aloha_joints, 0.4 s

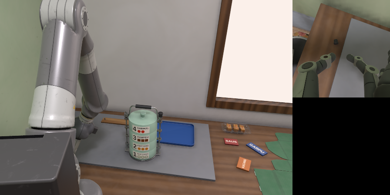R joints 10 28 2 127 42 41 -65, 513 66 100, 9 46 -89, 100 -2 10, 30, tips 0 -28 176, 30 124 157, 0 25 178, -30 125 157. Torso joints 737. Base. Camera -344 -183 777, 89 -9 -45, -9 -100 1
[0.169, 0.488, 0.029, 2.210, 0.729, 0.709, -1.142, 0.20, 0.000, -0.028, 0.176, 0.030, 0.124, 0.157, 0.000, 0.025, 0.178, -0.030, 0.125, 0.157, 0.737, 0.000, 0.000, 0.000]

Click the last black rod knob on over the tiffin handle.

[0.247, 0.648, 0.179, 2.215, 0.939, 0.649, -1.367, 0.20, 0.000, -0.028, 0.176, 0.030, 0.124, 0.157, 0.000, 0.025, 0.178, -0.030, 0.124, 0.157, 0.737, 0.000, 0.000, 0.000]
